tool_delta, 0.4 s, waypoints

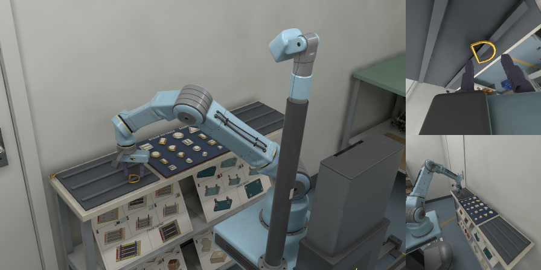R -239 959 1344, 0 100 -7, 100 0 -5, 46. Base. Camera 1847, 2 51 86, 100 -3 0

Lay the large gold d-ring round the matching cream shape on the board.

R500501520500500501500
